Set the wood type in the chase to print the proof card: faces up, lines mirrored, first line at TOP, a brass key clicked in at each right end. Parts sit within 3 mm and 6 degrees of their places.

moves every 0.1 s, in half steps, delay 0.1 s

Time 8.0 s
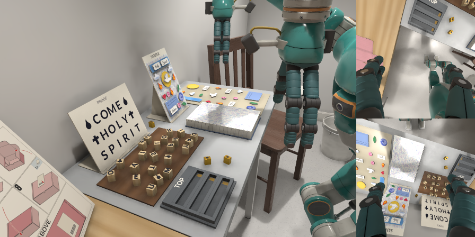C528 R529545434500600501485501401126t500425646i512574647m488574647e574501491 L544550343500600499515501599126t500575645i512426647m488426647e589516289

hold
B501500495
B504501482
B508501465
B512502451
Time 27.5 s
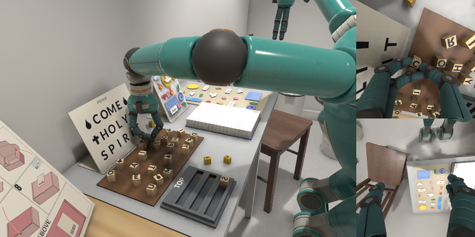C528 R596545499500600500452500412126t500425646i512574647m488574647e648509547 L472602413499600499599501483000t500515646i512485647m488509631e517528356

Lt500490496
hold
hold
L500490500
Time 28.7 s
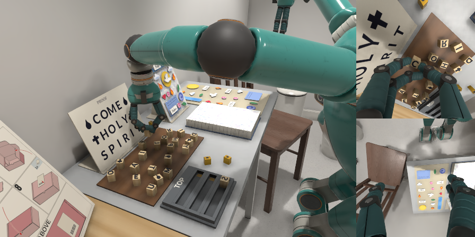C528 R596545499500600500452500412126t500425646i512574647m488574647e648509547 L475593409499600499597501525000t500513646i512484648m488509631e519523351

L519498472500418500500e513490469
L519498474498416500500e513492473
L519498474498416500500e513490475
L519498472498416500500
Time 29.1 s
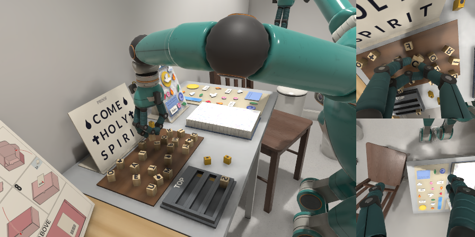C528 R596545499500600500452500412126t500425646i512574647m488574647e648509547 L480593403499600498563502578000t500513646i512484648m488509631e522521345

L519498474500416500500
L519500472500418500500
L519498472498416500500
L519498474498416498500
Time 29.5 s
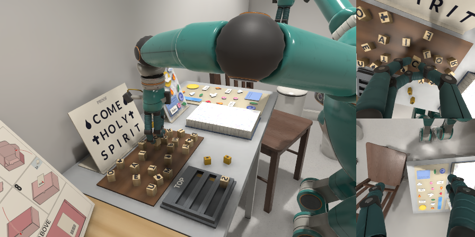C528 R596545499500600500452500412126t500425646i512574647m488574647e648509547 L484593397500600498504502600000t500513646i512484648m488509631e525520338

L519500474498418500500e515496475
L521500472498416500500e517494474
L521500472498416500500e517498472
L519500472498416500500e517500472
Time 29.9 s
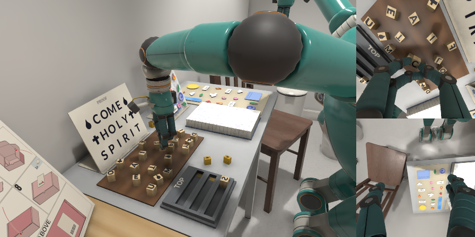C528 R596545499500600500452500412126t500425646i512574647m488574647e648509547 L489593391501600497444503583000t500513646i512484648m488509631e529520333

L519500472498416500500e517504472
L519500472500418498500e519504470
L519502472500416498500
L519500474498416500500
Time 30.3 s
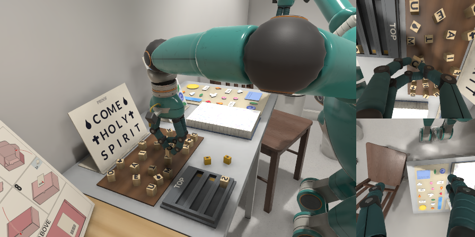C528 R596545499500600500452500412126t500425646i512574647m488574647e648509547 L493593385503600499406503533000t500513646i512484648m488509631e533521326

L519500472498416500500
L519500472498418498500
L519502472498418498500
L519504472500416498500
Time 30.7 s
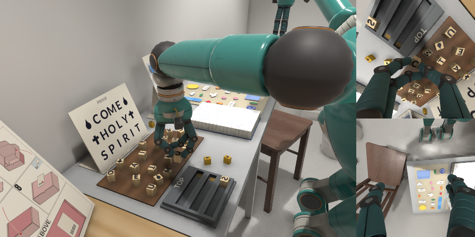C528 R596545499500600500452500412126t500425646i512574647m488574647e648509547 L497593380504600500402504478000t500513646i512484648m488509631e536523321

L519502472500416500500
L519502472500416500500
L521502472500418498500
L521504472500418498500
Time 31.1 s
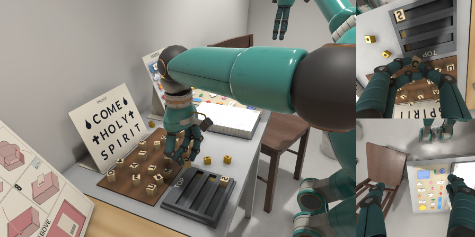C528 R596545499500600500452500412126t500425646i512574647m488574647e648509547 L502594373503600503441504420000t500513646i512484648m488509631e544527312

L519504472498420498500
L514502479498438498500
L509502487500458500500e514514485
L505502492500480500500
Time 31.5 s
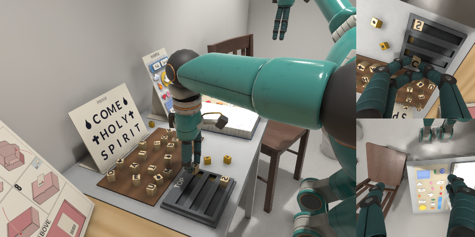C528 R596545499500600500452500412126t500425646i512574647m488574647e648509547 L505595369502600504485504401000t500513646i512484648m488509631e549530308

L500500498500494500500
hold
hold
L500516500503494494500
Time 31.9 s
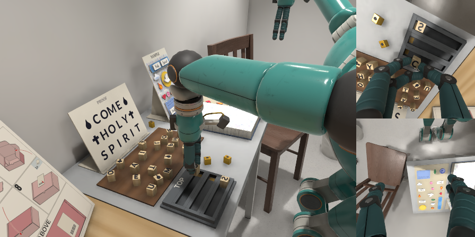C528 R596545499500600500452500412126t500425646i512574647m488574647e648509547 L505595369502600504487504401000t500513646i512484648m488509631e549530307

L500530500505490490500
L498532500505492492500
L498528500
L500516500
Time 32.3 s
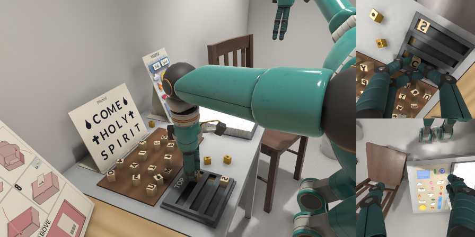C528 R596545499500600500452500412126t500425646i512574647m488574647e648509547 L505601369507599507493507401000t500513646i512484648m488509631e548530308

hold
L500500500
hold
Lt500504500i500498500
Lt500503499i500496500
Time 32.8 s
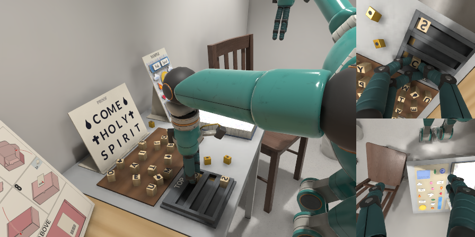C528 R596545499500600500452500412126t500425646i512574647m488574647e648509547 L505602369507600507493507401000t500513646i512484648m488509631e548530308

Lt500503499
Lt500504499i500498500
Lt500503500
Li500500499
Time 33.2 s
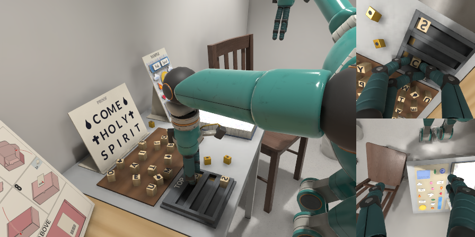C528 R596545499500600500452500412126t500425646i512574647m488574647e648509547 L505602369507600507493507401005t500518645i512481648m488511630e548530308

hold
hold
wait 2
L500482500
L500464504500502500500
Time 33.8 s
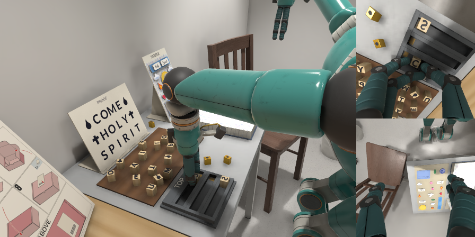C528 R596545499501600500452500412126t500425646i512574647m488574647e648509547 L505600369507600507493508401006t500519645i512481647m488511630e548530308

L495472524498510500500
L487488549498520502500
L478494576498532504500
L472496595498540504500
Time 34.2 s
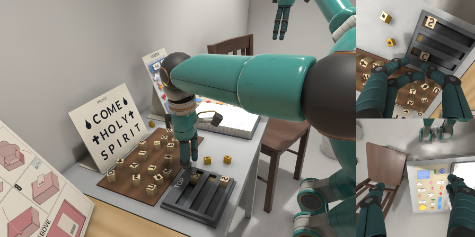C528 R596545499501600500452500412126t500425646i512574647m488574647e648509547 L502596378506600504478506403006t500519645i512481647m488511630e540525316

L470498605498544504500e431458597
L470498607497544506500
L470498605499544506500
L471504603502544504500
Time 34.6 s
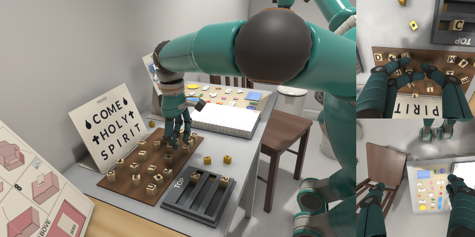C528 R596545499500600500452500412126t500425646i512574647m488574647e648509547 L495595401504600500447502415006t500519645i512481647m488511630e527518338

L471506603501544506500
L473506600501544506500
L479506578502534504500e480500574
L486506551500522504500
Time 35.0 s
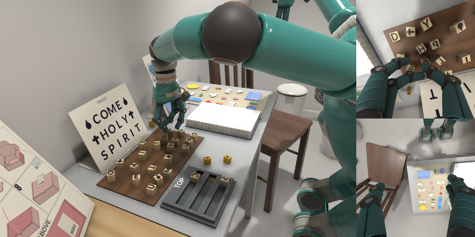C528 R596545499501600500452500412126t500425646i512574647m488574647e648509547 L489597422501600500424500436006t500519645i512481647m488511630e519518358

L491502523
L497502506
L500500500502500500500
hold
